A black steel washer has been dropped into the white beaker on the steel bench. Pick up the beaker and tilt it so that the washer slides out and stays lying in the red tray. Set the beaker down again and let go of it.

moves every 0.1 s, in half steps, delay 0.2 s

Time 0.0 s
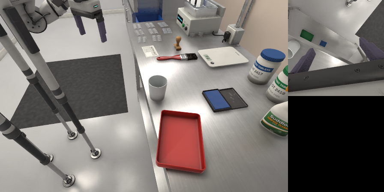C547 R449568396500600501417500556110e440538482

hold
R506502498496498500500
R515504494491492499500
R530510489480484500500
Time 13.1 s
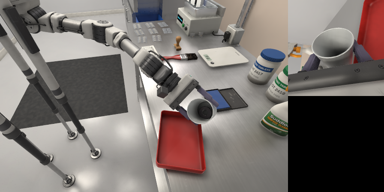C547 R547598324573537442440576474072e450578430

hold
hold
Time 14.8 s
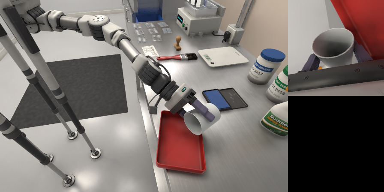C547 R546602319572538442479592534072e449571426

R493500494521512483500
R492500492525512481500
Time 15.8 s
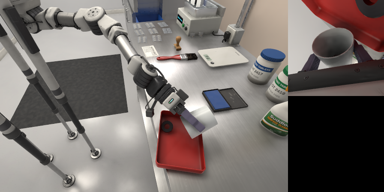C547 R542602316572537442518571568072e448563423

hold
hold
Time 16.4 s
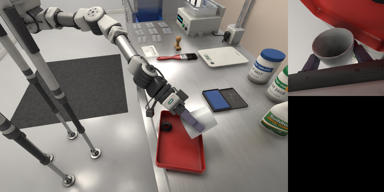C547 R542602316572537442520569569072e448563423

R495486509477488518500
R493482514466484527500
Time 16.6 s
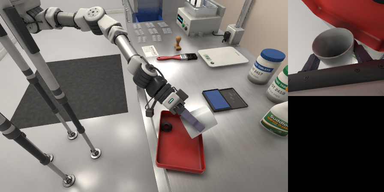C547 R542602316573537442517571568072e448563423

R490478522458482533500
R486476528453480537500
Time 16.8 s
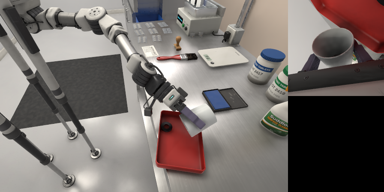C547 R541600317573537442508579561072e449564425

R482478536452480540500e511520563
R480478539450480541500
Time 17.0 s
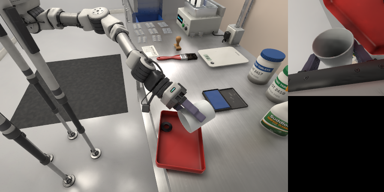C547 R540598320572537441494588548072e450565430

R477480544450482541500
R475484548450484541500
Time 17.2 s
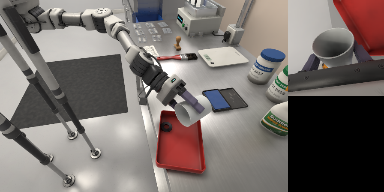C547 R538596324571537440477593530072e451567436

R473484550450484541500e498542572
R472486551451486543500e493548570
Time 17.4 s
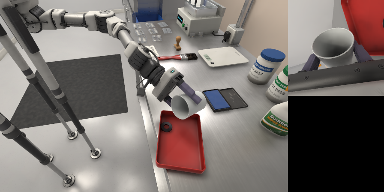C547 R535594329569536438461592511072e452571444

R471488554453488544500e488554568
R470492558453488544500e482560566
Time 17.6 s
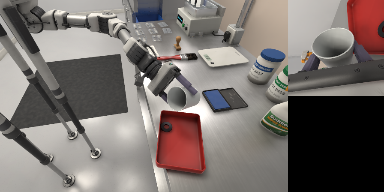C547 R533593333568535436451587496072e452576452

R469496556452488546500e478560561
R469500556455488547500
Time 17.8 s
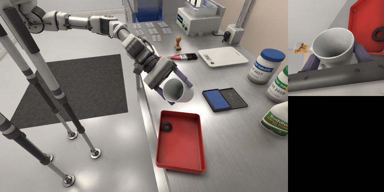C547 R530592339565535433438576479072e451582459

R469504556455490547500
R469508556456490549500
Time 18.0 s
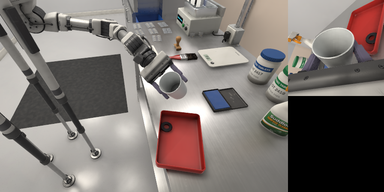C547 R526592346562533429426555461072e448588466

R469522556458488550500
R472536553463490546500
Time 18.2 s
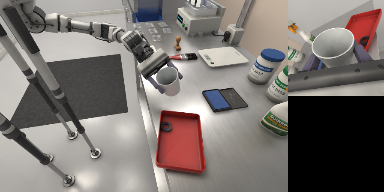C547 R522592352559532426420534450072e445595471

R479556543477494527500
R485570530491498510500
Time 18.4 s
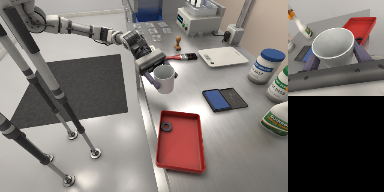C547 R519595358557531424418511443072e441603476

R491564515
R498546505
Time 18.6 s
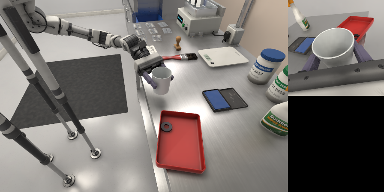C547 R517602363556531423419500441072e436610479

R501526502
R500514500
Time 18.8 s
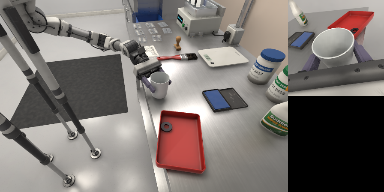C547 R516607364556531423419499441072e433615481

hold
hold
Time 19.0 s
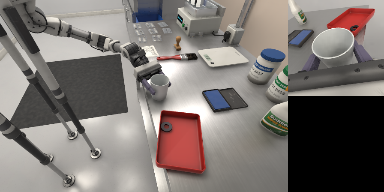C547 R517610364556531423419499441072e432616481

hold
R500500500500500500538
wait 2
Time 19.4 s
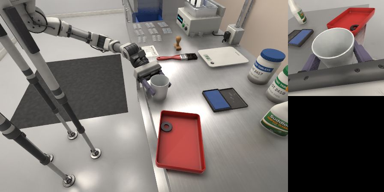C547 R517611364556531423419500441072e432616481

hold
hold
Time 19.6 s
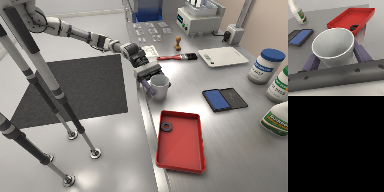C547 R517611364556531423419500441077e432616481

hold
hold
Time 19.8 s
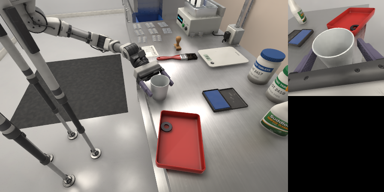C547 R517611364556531423419500441099e432616481

hold
R494496507
R487490516e493494520
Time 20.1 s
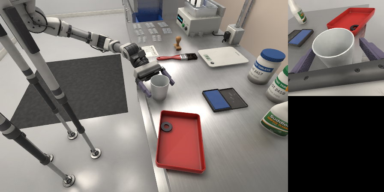C547 R517611364556531423419500441110e432616481

R475472534e489492535
R463450552
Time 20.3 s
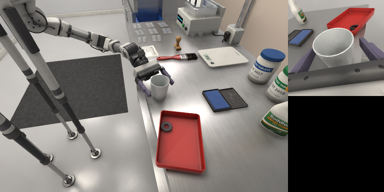C547 R516610365556531423419500441110e432616481

R455432563
R455422563
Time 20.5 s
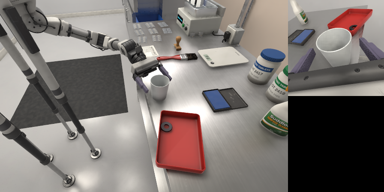C547 R514608368556531423419500441110e430616484

R458422555
R464426548
